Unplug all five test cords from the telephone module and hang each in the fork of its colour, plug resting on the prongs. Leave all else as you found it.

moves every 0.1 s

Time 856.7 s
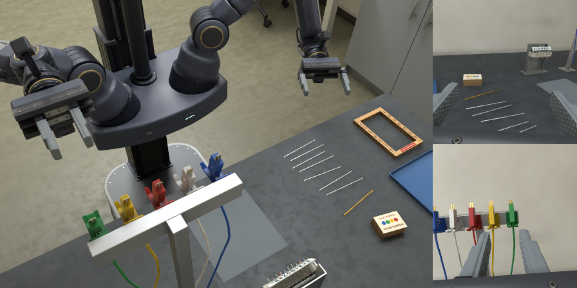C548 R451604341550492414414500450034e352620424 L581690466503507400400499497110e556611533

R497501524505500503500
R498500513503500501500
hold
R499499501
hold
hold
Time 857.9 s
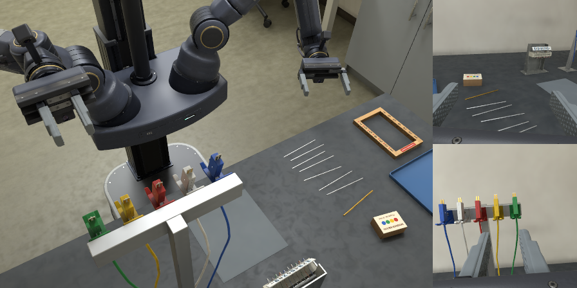C548 R450604346550496414414500450034e351616431 L581690466503507400400499497110e556611533

hold
hold
hold
hold
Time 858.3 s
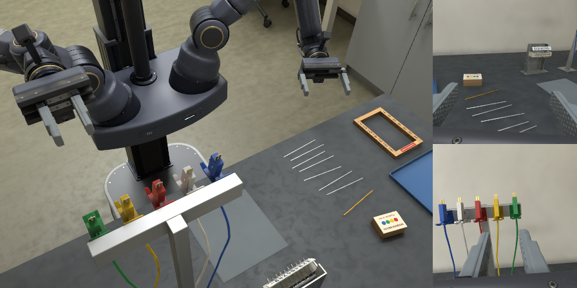C548 R450604346550496414414500450034e351616431 L581690466503507400400499497110e556611533

done
